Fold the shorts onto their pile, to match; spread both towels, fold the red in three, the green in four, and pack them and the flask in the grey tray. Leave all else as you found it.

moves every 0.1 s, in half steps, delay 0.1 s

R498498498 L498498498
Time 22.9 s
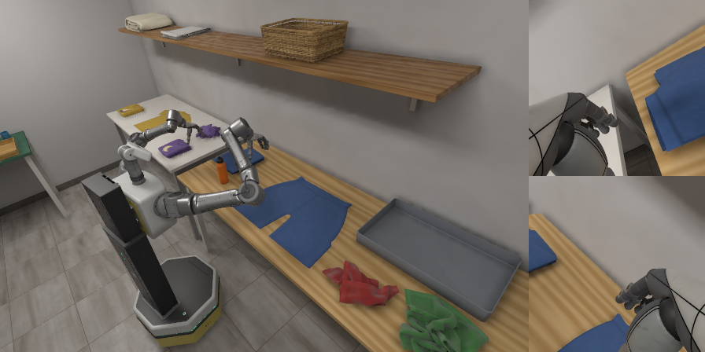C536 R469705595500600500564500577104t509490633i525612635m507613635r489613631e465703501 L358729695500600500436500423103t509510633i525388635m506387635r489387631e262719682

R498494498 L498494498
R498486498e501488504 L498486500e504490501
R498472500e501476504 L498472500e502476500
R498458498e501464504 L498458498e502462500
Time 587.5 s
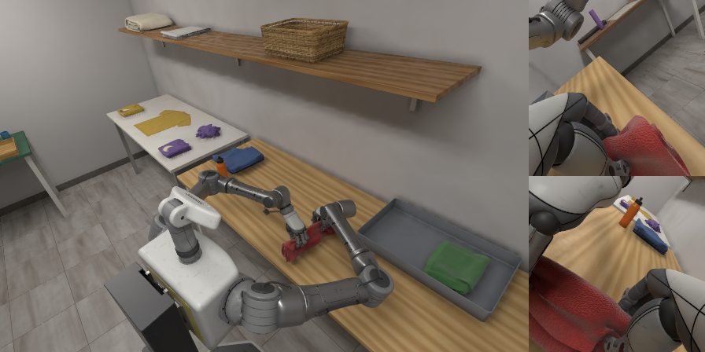C536 R541758495496600506442492581014t517540632i524570635m506571635r488566631e565713386 L511757474504600494442507581010t517459633i524433635m507432635r489435632e414700525

Rt502525489 Lt503473488
Rt502525489 Lt503473488
Rt502525489 Lt503473488
Rt502525489 Lt503473488
Rt502525489 Lt503473488
R500496500t502525489 Lt503473488
R501486504t502525489 L499488506t503473488
R506474513500502500500t502525489 L502474514500502500500t503473487
R511458520500504500500t502525489 L506458525500504500500t503473487
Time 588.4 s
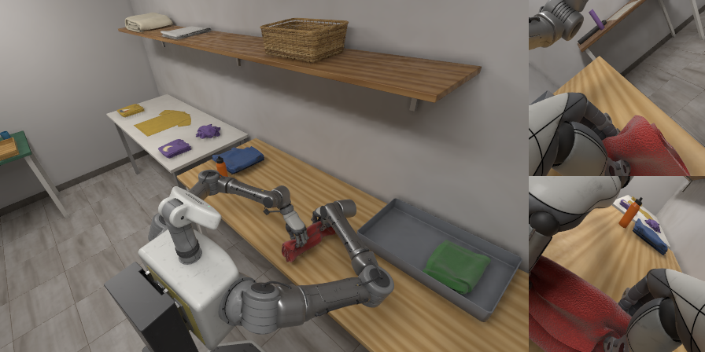C536 R542757496496600506442492581014t517540632i524570635m506571635r488566631e565713386 L511757475504600494442507581010t517459633i524433635m507432635r489435632e414700525

R516448527500506500500t502525489 L511448530502504500500t503473488
R520444528t502525489 L515446531500504500500t503473488
R522448524500504498500t502525489 L518450527500504500500t503473488
R525460520500506498500t502525489 L521460524500506500500t503473487
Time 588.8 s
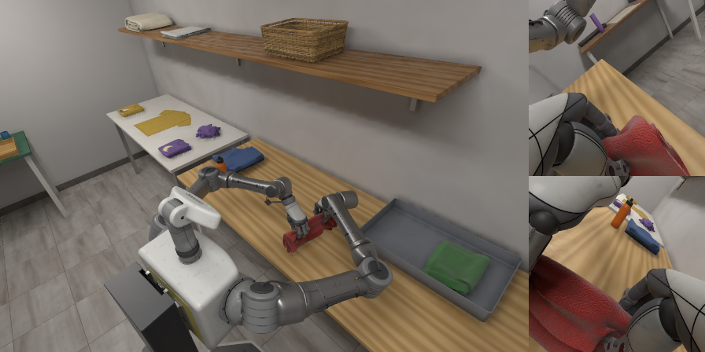C536 R545748501496600506445493583014t517540632i524570635m506571635r488566631e565708391 L514748481504600494445507583010t517459633i524433635m507432635r489435632e415695526

R525470518t502526489 L521470520t503473487
R528476513500504500500t502526489 L526476512t503473488
R531478509t502526489 L531480507502502500500t503473488
R536480502t502526488m500489496 L534484501t503473488e543488487
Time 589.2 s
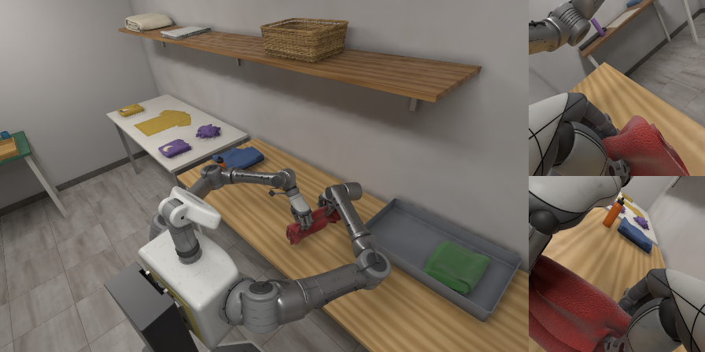C536 R550741505496600506447493585014t517540633i524570635m506571635r488566631e564703395 L519741485504600494447507584010t517459633i524433635m507432635r489435632e420692525

R539482494500502498500t502526488i498481493 L539484496502502500500t503473487e547490483
R547484487500504498500t502526488 L542484489t503473488e552492480
R550486482t502526488 L547486483502502500500t503473488e559494475
R555488474500502500500t503526488 L552488476t503473488e561492471
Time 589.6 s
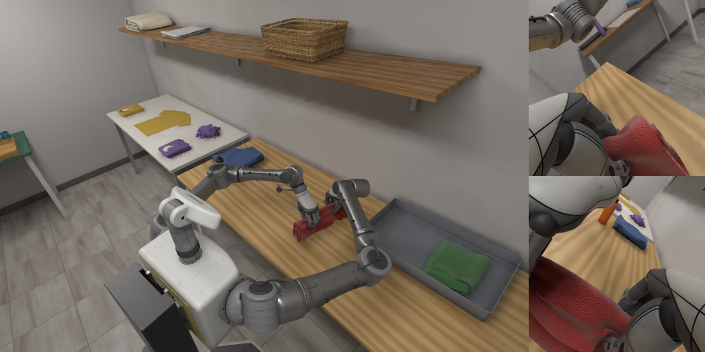C536 R559738504497600506448494585014t517540633i524569635m507571635r488566631e565701395 L527738486503600495448506585010t517459633i524433635m507432635r489435632e428690522

R560488469498502500500t502526488 L557488473500502498500t503473487
R562488465t502526488 L560490465500502498500t503473487
R565490462500504498500t502526488 L563492462502502500500t503473487
R570492455t503526488 L566494454502502500500t503473488
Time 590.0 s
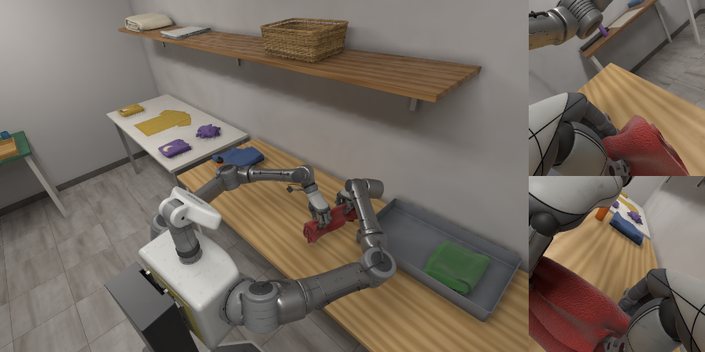C536 R571736499497600505449494586014t517540633i524569635m507571635r488566631e567698392 L539736481503600494449506586010t517459633i524433635m507432635r489435632e440688516

R571494451498502500500t503526488e507484481 L569494450502502498500t503473488
R562496455498502500500t503526488 L560496455502502498500t503473488
R546496465t503526488 L545498463t503473487
R526498480t503526488 L524500478t503473487
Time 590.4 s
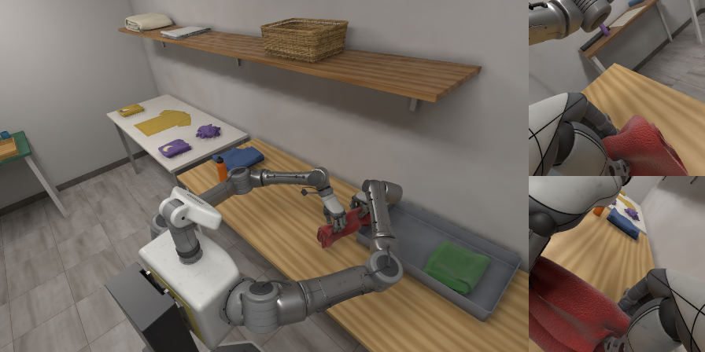C536 R585735490497600505450494586014t517540633i524569635m507571635r488566631e569696387 L553735472502600495451505587010t517459633i523433635m507432635r489435632e455687505

R507496493t503526488 Lt503473487
Rt503526488 Lt503473487
Rt503526488 Lt503473488
Rt503526488 Lt503473488
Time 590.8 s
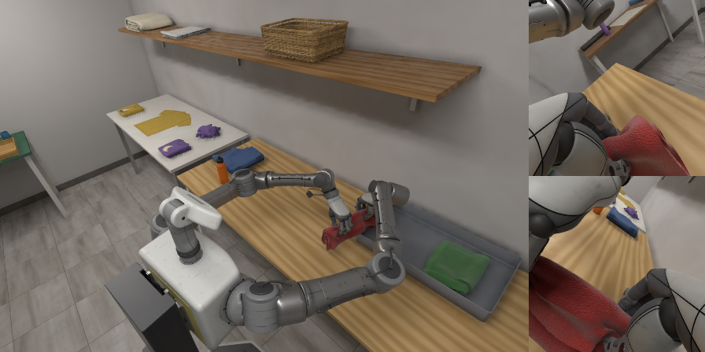C536 R589735487497600505450494587014t517540633i524569635m507571635r488566631e570696385 L556735469502600495451505587010t517459633i523433635m507432635r489435632e458687502

Rt503526488 Lt503473488
Rt503526488 Lt503473487
Rt503526488 Lt503473487
Rt503526488 Lt503473487
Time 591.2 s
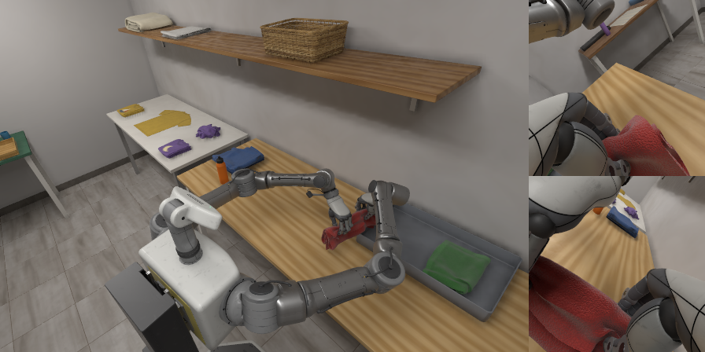C536 R589735487497600505450494587014t517540633i524569635m507571635r488566631e570696385 L557735469503600495451505587010t517459633i523433635m507432635r489435632e458687502

Rt503526488 Lt503473487 B502496501
Rt503526488 Lt503473488 B507489504
Rt503526488 Lt503473488 B513478507
Rt503526488 Lt503473487 B518469510
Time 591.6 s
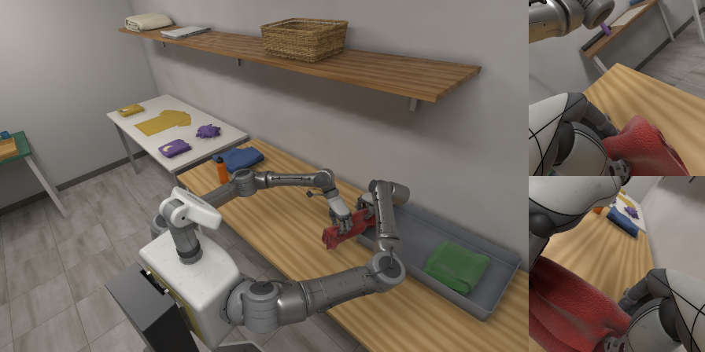C536 R590734488498600505450495586014t517540633i524569635m507571635r488566631e572696385 L557734470503600495450505587010t517459633i523433635m507432635r489435632e460687502

Rt503526488 Lt503473487 B523460513
R503502496t503526488 Lt503473487 B528452516
Rt503526488 Lt503473487 B532446517
Rt503526488 Lt503473487 B534443519
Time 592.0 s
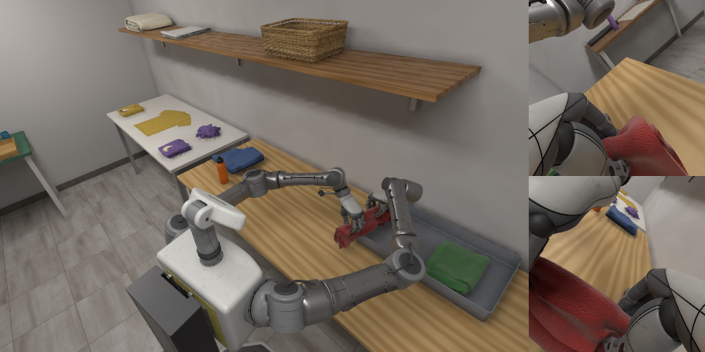C536 R604735490497600505447495585014t517540633i524569635m507571635r488566631e589696388 L572735471503600496447505585010t517459633i524433635m507432635r489435632e473688500

Rt503526488 Lt503473487 B536441519
Rt503526488 Lt503473487 B536440520
Rt502526488 Lt503473487 B536440519
Rt502526488 Lt503473487 B534443519
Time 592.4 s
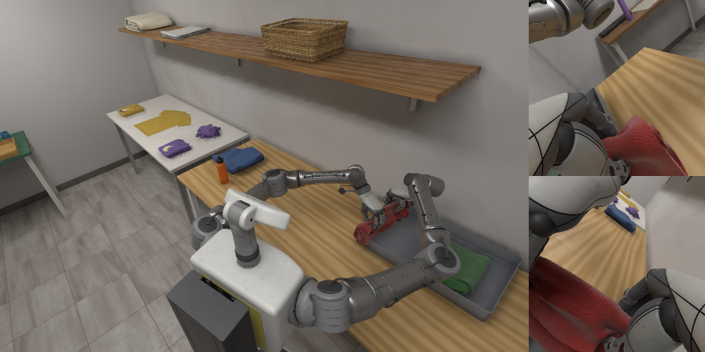C536 R625735495497600505443494582014t517540632i524569635m506571635r488566631e616696392 L595735474503600496443505582010t517459633i524433635m507432635r489435632e494687498

Rt502526488 Lt503473487 B531448517
Rt502526488 Lt503473488 B527454515
Rt502526488 Lt503473488 B523461512
Rt502526488 Lt503473487 B518470510
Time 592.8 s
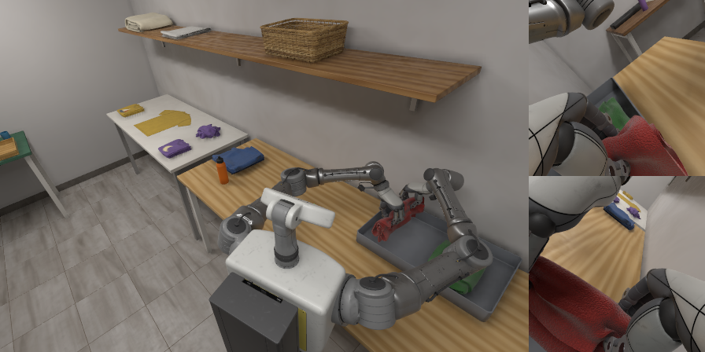C536 R645735501496600504439494579013t517540632i524570635m506571635r488566631e640696397 L615735478503600496439505579010t517459633i524433635m507432635r489435632e513687497

Rt502526488 Lt503472487 B512480507
Rt502525488 Lt503472487 B506490503
Rt502525488 Lt503472487
Rt502525489 Lt503472487
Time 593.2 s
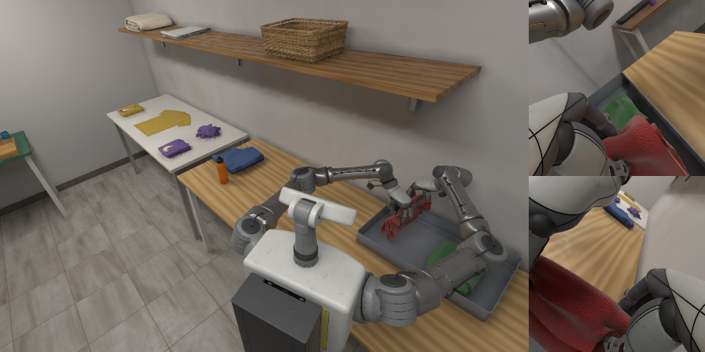C536 R653735504496600504437494578013t517541632i524570635m506571635r488565631e650696399 L624735481503600496437505578010t517459633i524433635m507432635r489435632e520687497

Rt502525489 Lt503472487
Rt502526489 Lt503473487
Rt502526489 Lt503473487
Rt502526489 Lt503472487
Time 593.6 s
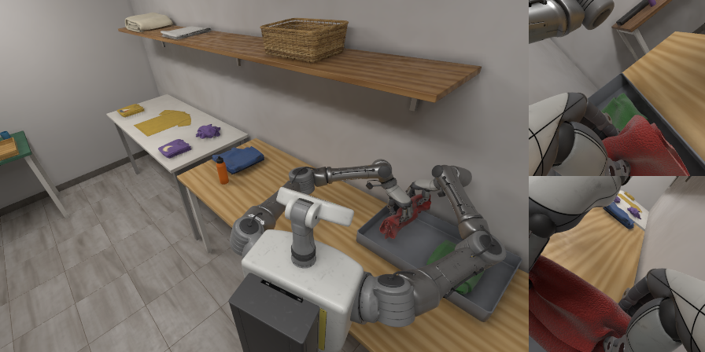C536 R652735503497600504437495578013t517540632i524569635m506571635r488565631e650696399 L623735480503600496437505578010t517459633i524433635m507432635r489435632e521687497

Rt502526488 Lt503472487
Rt502526488i499480493 Lt503472487
Rt502526488 Lt503472487
Rt502526488 Lt503472487
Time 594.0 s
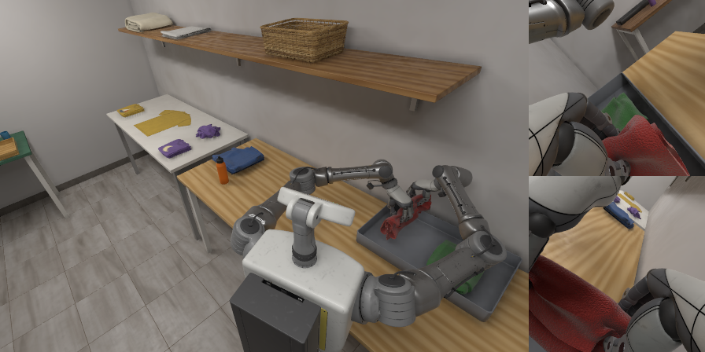C536 R652735503497600504437495578013t517541632i524569635m506571635r488565631e650696399 L623735480503600496437505578010t517459633i524433635m507432635r489435632e521687497

R496498497t502526488 L496498499500500500500t503473487
Rt503526488 Lt503473487
Rt503526488 L496498497t503472487
Rt503526488 Lt503472487
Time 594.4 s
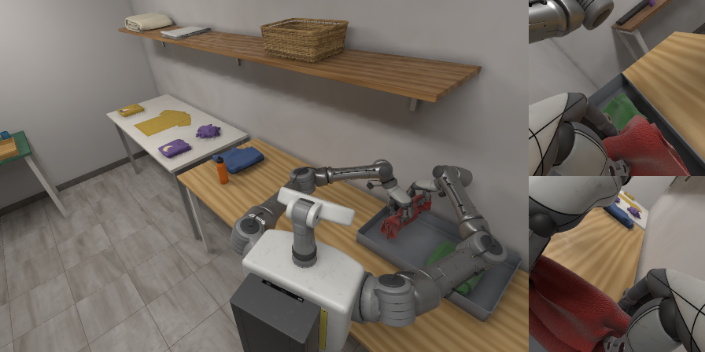C536 R652735503497600504437494578013t517540632i525569635m506571635r488565631e650696399 L623735481503600496438505578010t517459633i524433635m507432635r489435632e521687497

Rt503526488 Lt503473487
Rt503526488 Lt503473487
Rt503526488 Lt503473487
Rt503526488 Lt503473487
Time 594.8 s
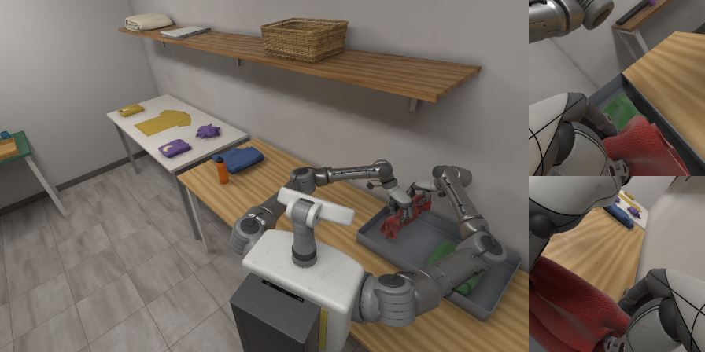C536 R652735503497600504437495578013t517540632i525569635m506571635r488565631e650696399 L623735480503600496438505578010t517459633i524433635m507432635r489435632e521687497

Rt503526488 Lt503473488
Rt503526488 Lt503473488
Rt503526488 Lt503473487
Rt503526488 Lt503473487
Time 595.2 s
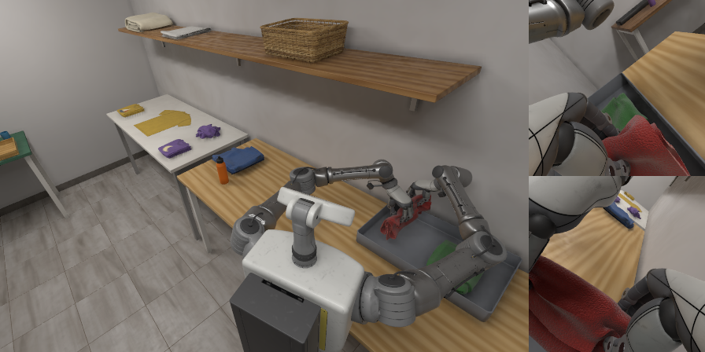C536 R652735503497600504437495578013t517540632i525569635m506571635r488565631e650696399 L623735480503600496438505578010t517459633i524433635m507432635r489435632e521687497

Rt503526488 Lt503472487
Rt503526488 Lt503473487
Rt503526488 Lt503473487
Rt503526488 Lt503473487
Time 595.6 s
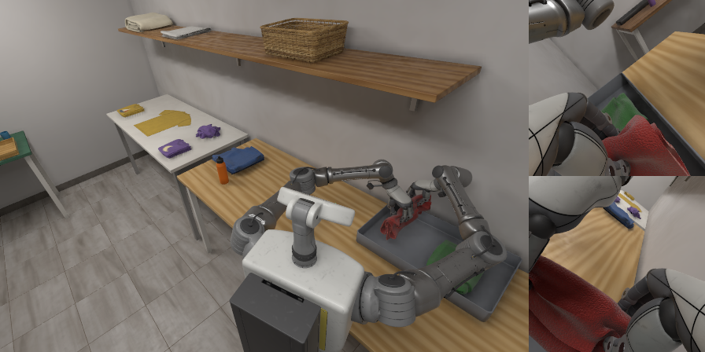C536 R652735503497600504437495578013t517540632i525569635m506571635r488565631e650696399 L623735480503600496438505578010t517459633i524433635m507432635r489435632e521687497

Rt503526488 Lt503473487
Rt503526488 Lt503473488
Rt503526488 Lt503473488
R496500501t503526488 L494500501t503473487
R489504506t503526488 L489504504t503473487
R482512511t503526488 L482512509t503472487
R475520516t503526488 L475520514t503472487
R471526518500500500500t503526488 L473528518t503473487
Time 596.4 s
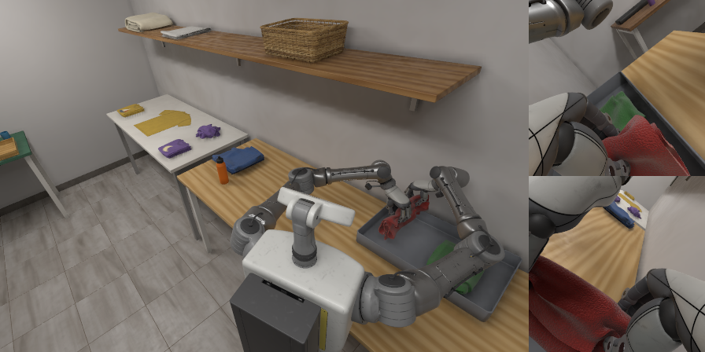C536 R650737505497600504437495578013t517540632i525569635m506571635r488565631e649697400 L621737482503600496437505578010t517459633i524433635m507432635r489435632e520688498

R473528518t503526488 L475530518t503473487
R477530517t503526488 L477532515t503473487r500503499
R482534513t503526488 L482534513t503473487
R484538510t503526488 L484538512t503473488
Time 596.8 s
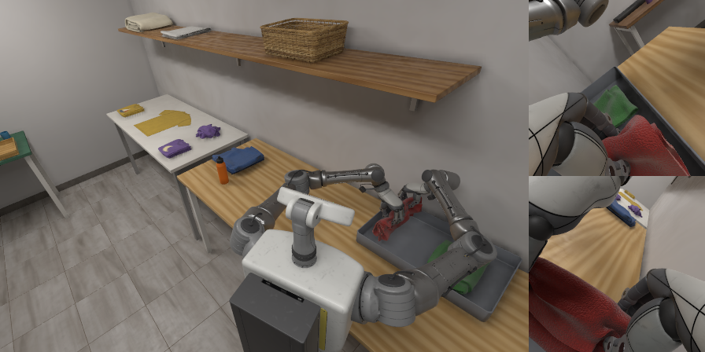C536 R646744509496600504438495578013t517540633i525569635m506571635r488565631e647700403 L617744486503600496438505578010t517459633i524433635m507432635r489435632e516693500

R486540510t503526488 L486540510t503473488
R491540507t503526488 L489540506t503473487e501520496
R494536501t503526488 L494538501t503473487
R501532492t503526488 L501532494t503473487
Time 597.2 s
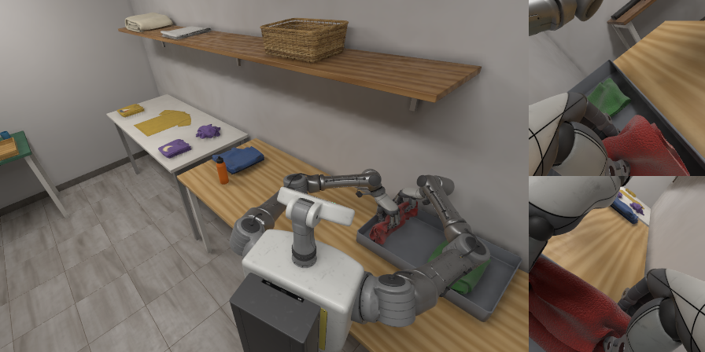C536 R644752511496600504438495578013t517540633i525569635m506571635r488565631e645704405 L615752488503600496438505578010t517459633i524433635m507432635r489435632e514698500

R511528482t503526488 L509528481t503473488
R521526473t503526488 L519526473t503473488
R524524467t503526488 L524524467t503473487
R524524467t503526488 L524522465t503473487
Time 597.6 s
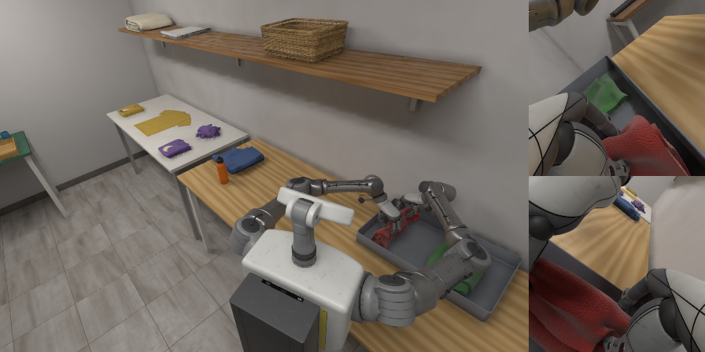C536 R647759507496600504438494578013t517540633i525569635m506571635r488565631e645708403 L618759484503600496438505578010t517459633i524433635m507432635r489435632e516701498

R521520469t503526488 L521522469t503473487
R521520471t503526488e506502489 L521522471t503473488
R521520471t503526488e504504488 L521520471t503473488
R521518473t503526488 L519518473t503473487
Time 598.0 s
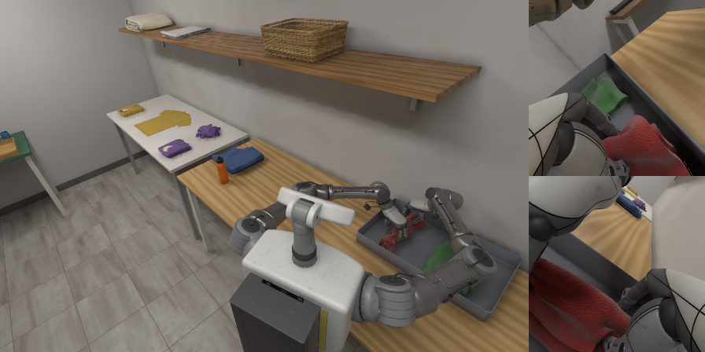C536 R652764501497600504438494578013t517540633i525569635m506571635r488565631e648710398 L624764478503600496438505578010t517459633i524433635m507432635r489435632e522704493

R516514476t503526488 L514514476t503473487
R509508483t503526488 L509508483t503473487
Rt503526488 Lt503473488
Rt503526488 Lt503473488
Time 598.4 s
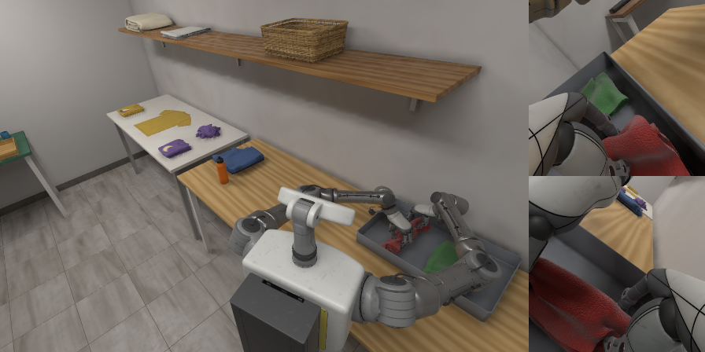C536 R656767497496600504438494578013t517540633i525569635m506571635r488565631e649712394 L627767474503600496438505578010t517459633i524433635m507432635r489435632e526706490

Rt503526488 Lt503473487
Rt503526488 L496498499t503473487
Rt503526488 Lt503473487
Rt503526488 Lt503473488
R496500501t503526488 L494500501t503473488
R493504503t503526488 L491504505t503473487
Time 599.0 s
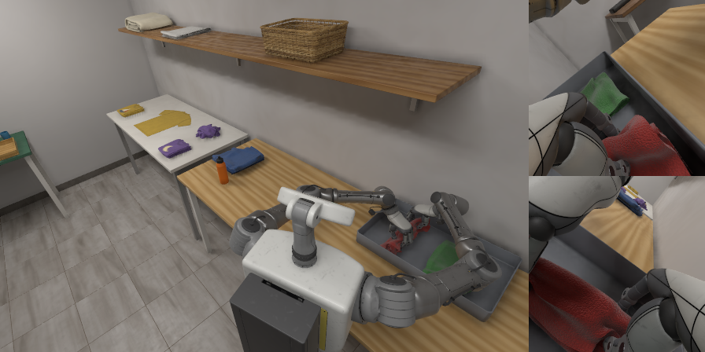C536 R656767497496600504438494578013t517540633i525569635m506571635r488565631e649712394 L627767474503600496438505578010t517459633i524433635m507432635r489435632e526706490

R491508507502500500500t503526488 L489508508498498498500t503473487
R488512510t503526488 L486512510t503473487
R486514510502498502500t503526488 L486516510498500498500t503473488
R486516510t503526488 L486516510t503473488
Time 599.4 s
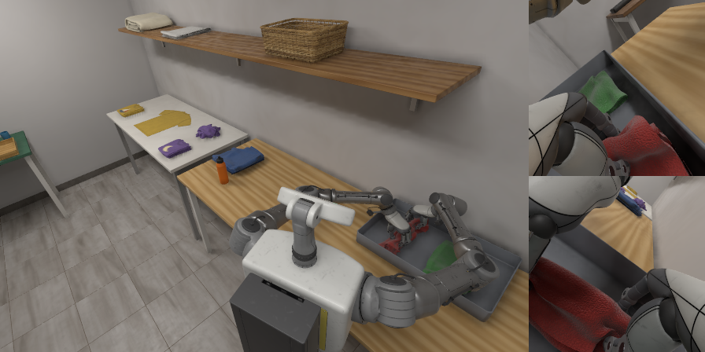C536 R654769498496600505438494578013t517541632i525569635m506571635r488565631e648713395 L626769476504600495437506577010t517459633i524433635m507432635r489435632e524708490

R489518508502500500500t503526488 L487518508498500500500t503473488e500508498
R489520508t503526488 L489520508t503473488
R491518507t502526488 L489518506t503473488
R495514505t502526488 L491516505t503473488r500505498
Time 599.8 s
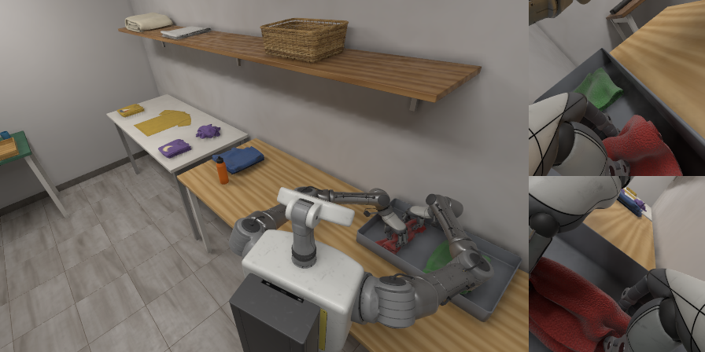C536 R652772501495600506438492578013t517541632i525569635m506571635r488565631e646715397 L624772478505600494437508578010t517459633i524433635m507432635r489436632e523709491

R495512503t502526488 L491516505t503473488
Rt502526488 L493514503t503473488
Rt502526488 Lt503473488r500504499
Rt502526488 Lt503473488
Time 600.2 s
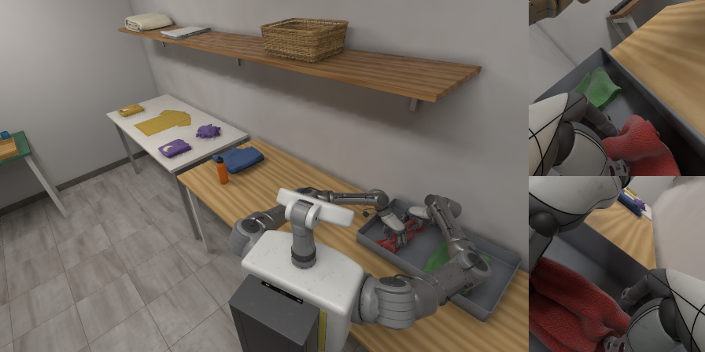C536 R652773501495600506438492578013t517541632i525569635m506571635r488565631e645716398 L623773478506600494438508578010t517459633i524433635m507432635r489436631e522710491

Rt502524490i498482494r501497499 Lt503474489i499518494m499509497
R500508500503498505500t502521491i498484495m500491497 Lt502481493i499514496m499507498r500503499
R500508498509498508500t502520492r500498500 L496510501503500505500t501485495i499511497m500506499r500502499
Rt501516494i498487496m500492497r500499500 L496510501505500505500t501488496i499509497m500505499r500501499
Rt500504499i499493498m500495499r500501500 L496510499505500505500t500496499i500505499m500503500r500499500
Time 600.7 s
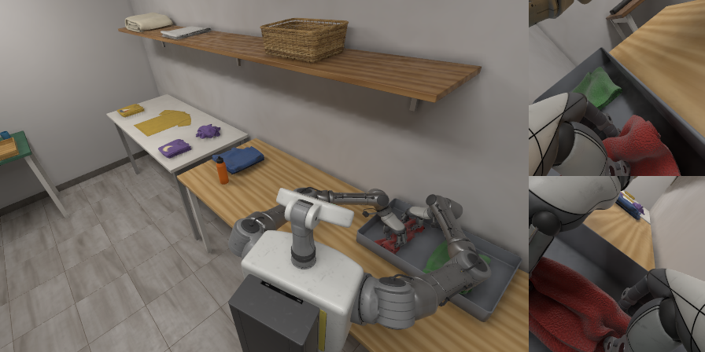C536 R651773501493599509438488577013t517540632i525569635m507571636r489566631e645717398 L623773478505600495438507578011t517460633i524433636m506432635r489436631e523710491

Rt499493502i500499500m500499500r500504500 L496510501503498505500t499507501i500498500m500498500r500494500
R498508500498500498500t499492502i501500500m500498500 L496510499t499505501i500499500m500501500r500497500
R500506498t498490501i501503499m500501499r500506500 L498510498503500505500t499507501i500496500m500498500r500495500
R503506496496500499500t499493501i500500499m500499499r500501500 L499508496t499503500i500498500m500501500r500498501
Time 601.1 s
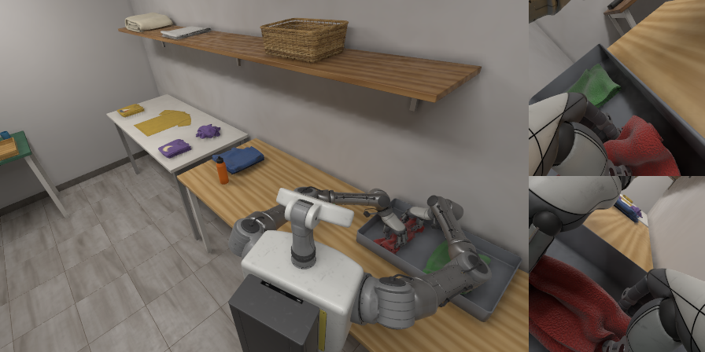C536 R651773501492599510438487577019t516535634i525570636m507571636r489569631e645717397 L623773478503600497437504577019t516466634i525432635m507430635r489431631e523709491

R503506494t498490501i500503500m499503499r500503500 L501506496t499506500i501494500m500496500r500494501
R501506494498500498500r500501500 L501506496t500503499i501497500m500498500r500497501
R503506494498500498500t498488501i500505500m499506500r500505500 L501506496502500502500t499506499i501493500m500494500r500493500
R503506494t498491501i500503500m500503500r500502500 L501504496t499504500m500495501r500495500
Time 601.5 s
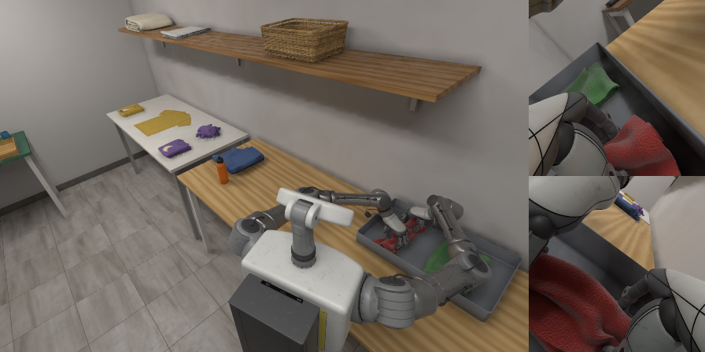C536 R652773501493599508438489577028t515529634i525573635m506573635r489573631e645717397 L624773478502600498437503578026t515471634i525428635m507430634r489428631e524709490

R503506494498500498500t498488500i499505500m500506500r500504500 L501504496t499507500i500492500m500491501r500492500
R503506494m500504500r500502500 L501504496t499506500i499493500m500492501r500493500
R501506494498500498500t498487500i499507500m500507501r500505500 L501502494t498509500i499491500m499489501r500491500
R501506492498500500500i500505500 L501502494i500497500m499492501
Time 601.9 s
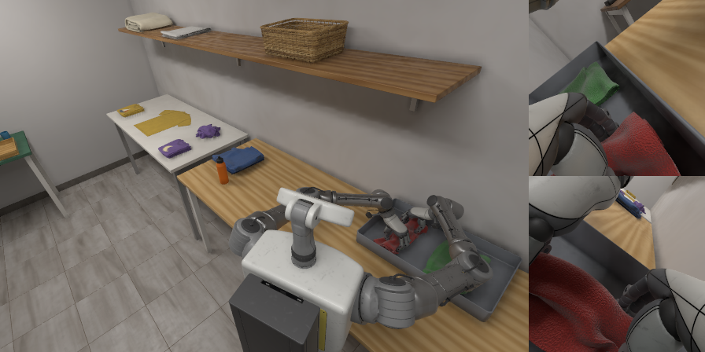C536 R653773500495600508437491577040t514523634i524578635m506579634r488577631e646716397 L624774477501600498437502578039t514477634i525421635m507422635r489420631e525708489

R501506492498500500500t498489500i500506500m500507501r500505500 L501500496t499509500i500499500m500492500
R503506494498500500500t498490500i501505500m500506500r500504500 L501500496t499508500i500500501m500498500r500499500
R501506494t498490500i501505500m500506500r500504500 L501500496t499507500i500499500m501501500r500501500
R501506494498500500500t498490500i501505499m500506500r500504500 L501500494t499507500i500497500m500501500r500499500
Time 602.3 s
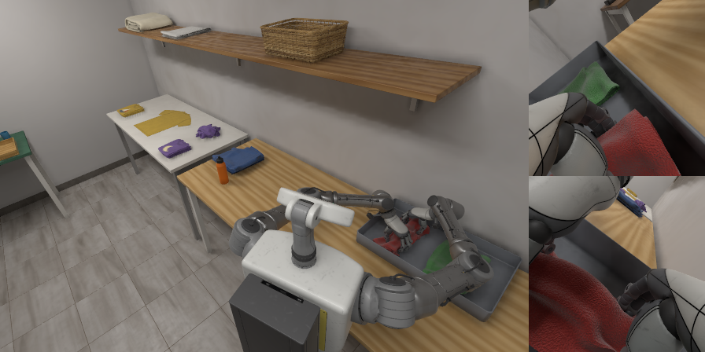C536 R654773499495600506437492578053t513516633i524585635m506585635r488582631e646716397 L625774476501600499437501578053t513485633i525417635m506413635r489414631e526709489

R501506492 L501500496502500500500t499505500
R501506492t499491500i500504500m501505501r500504500 L501500496i500497500m500498500r500498500
R503506492m501504500 L501500496t499503500i500497500m500498500r500498500
R503506492498500500500t499492500i500504500m501505500r500504500 L501500496m500498500r500498500
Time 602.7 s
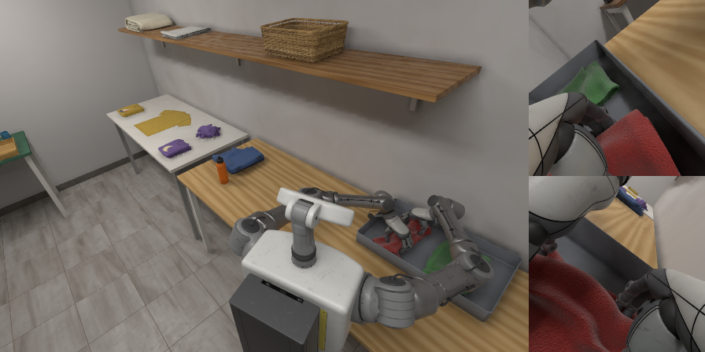C536 R654774499496600505437493578063t512511634i525590635m506590635r488587631e646716396 L626774475500600500437500578060t512490633i525414635m506414635r489413631e527708488

R501506492i500502500m500504500 L501500496t500503500i500497500m500497500r500497500
R501506492t499496500 L501500496t500501500
R501506494500500500500t500507500i499495500m500498500r500497500 Lr500498500
Rt501518499i499489500m500494500 Lt500499501
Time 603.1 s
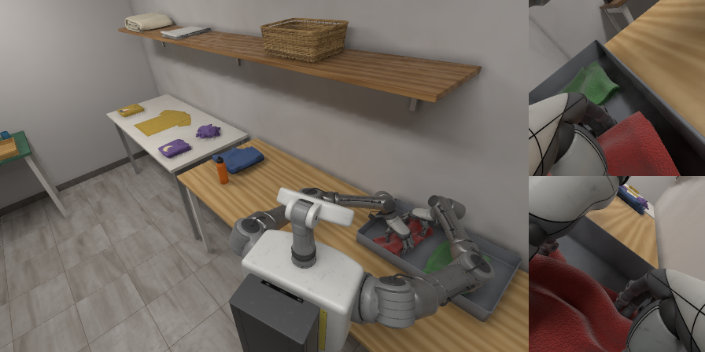C536 R655774498496600505437494578070t512508634i525594635m507594635r488590631e646715396 L626774475500600500437500578066t512493633i525411635m506410635r489410631e527708487

Rt502527497i499484499m500491499 Lt500498501
Rt502525497i499486500m500492500r500497500
Rt500512499i500491500m500493500r500494500 Lt501493500i500503500m500502500r500504500
Rt499502500m500495500r500492500 Lt501486500i500507500m500504500r500506500
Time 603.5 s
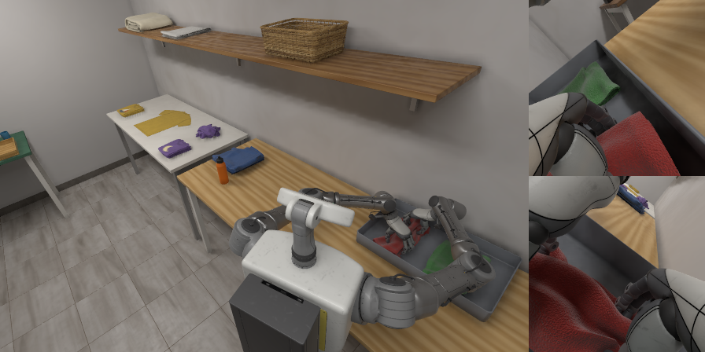C536 R655774498496600505437494578038t515529632i524582635m507586634r488587631e647716396 L626774474500600500437500578066t511493634i525410635m506410635r489409631e527708487

Rt499498501m500495501r500491500 Lt501479498i499511499m500506499
Rt499497501 Lt501483498i499509499m500506499r500505500
Rr500496500 Lt501488498i500508499m500506499r500507500
Rr500497500 Lt500495499m500506500r500508500
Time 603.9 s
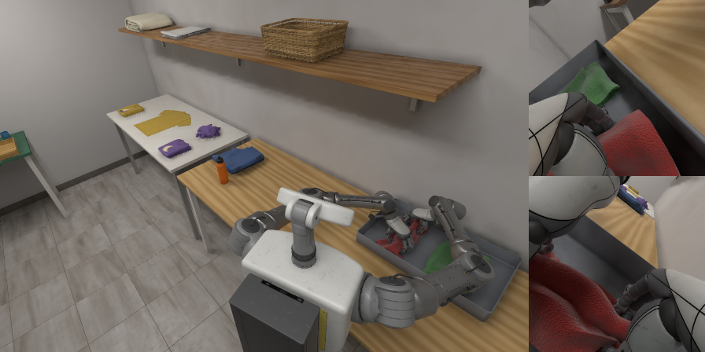C536 R655774498496600505437494578034t515530633i524579635m507581635r488577631e647716396 L626774475500600500437500578043t514477633i524420635m506416635r489415631e527708487

Rt499497501r500497500 Lt499499500i500502500r500508500
Lt499501501r500506500
Rt499497501i500498500 Lt499502501i500500501r500504500
Lm500501501r500503500
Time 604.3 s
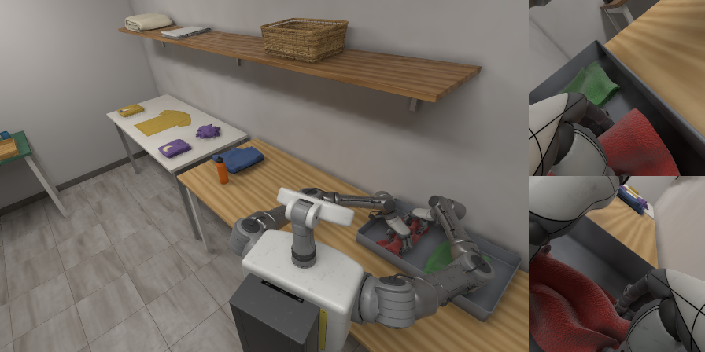C536 R655774498496600505437494578035t515528633i524578635m507580635r488574631e647716396 L626774475500600500437501578036t515474633i524423634m506421635r489424631e527708487

Rt499497501 Lr500503500
Rm500498500r500499500 Li500501500m500502500
Li500502500r500502500
Lr500502500
Rr500499500
Lm500501500
hold
Rr500499500
R499506496500500500500t499494501i500502501m500502501r500502501 Lt499504501i500497501m500497501r500498501
R499506494502500502500t497481503i501515503m500514502r500517502 L498502500t497516502i501484503m500484502r500483502
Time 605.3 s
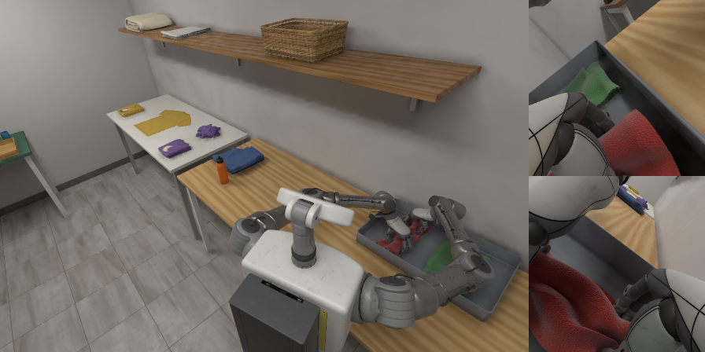C536 R655774498496600505437494578035t515528634i524578635m507579635r489573632e646716396 L626774474500600500437501578035t514476634i525424635m506423635r489428632e527708487

R501506494t495471501i501529501m500526501r500526502 L498502498t496526501i500469501m500475502r500468501
R501506494t495468499i500530498m500525501r500534499 L501502496t495528499i500469498m500470499r500465499
R501510494t495468495i499523495m499525497 L500504498t496527496m500479498
R501510492t496474493i499509497m499518496r500514497 L500504498t497520495i500492498m500488498r500488498
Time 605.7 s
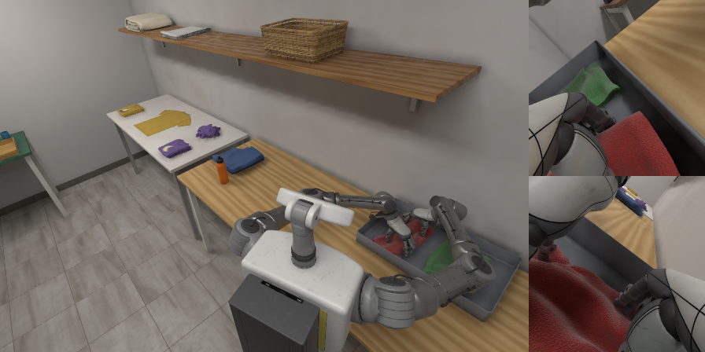C536 R655773497495600506437493578088t511502636i525609636m507604637r488604633e647716395 L627774474500600500437500578092t510501635i525392636m506395637r489394633e528708487

R503508492500500500500t497480493i500502499m499514496 L501502496t498514495
R501506492500500500500m500502500 L501500494
R501502492500500500500m501495502 L501498494
R501502492t500499499 Lt500500499
